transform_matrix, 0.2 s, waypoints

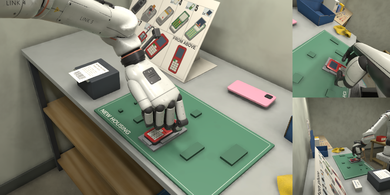R 602 -48 51, 6 -2 -100, -17 -99 1, 26, tips 24 34 155, 24 99 156, 9 62 103, -14 57 90, -31 57 81. Camera 104 -418 602, 61 53 -60, 65 -76 -1
matrix: 0.984 -0.167 0.063 0.602 -0.167 -0.986 -0.017 -0.048 0.065 0.006 -0.998 0.051; gripper: 0.026; thumb: 0.024 0.034 0.155; index: 0.024 0.099 0.156; middle: 0.009 0.062 0.103; ring: -0.014 0.057 0.090; little: -0.031 0.057 0.081

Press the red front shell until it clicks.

matrix: 0.986 -0.167 0.003 0.599 -0.167 -0.986 0.005 -0.047 0.002 -0.006 -1.000 0.058; index: 0.024 0.098 0.156; middle: 0.009 0.062 0.105; ring: -0.014 0.057 0.093; little: -0.031 0.057 0.082
